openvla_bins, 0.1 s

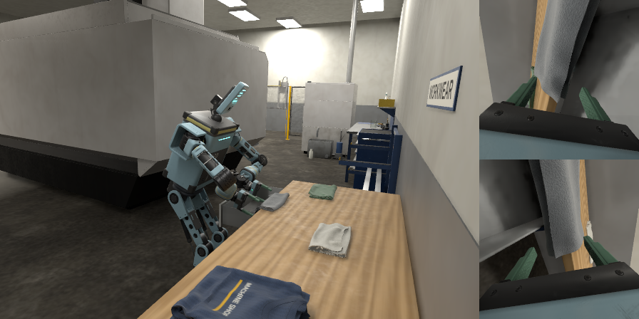R 89 288 1832, 85 45 -28, 35 -88 -33, 92. L 185 240 2032, 86 42 -28, -33 89 32, 84. Base. Camera 1449, 2 -98 -20

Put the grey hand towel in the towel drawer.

134 130 126 127 127 128 214 134 130 126 127 128 128 194 128 128 128
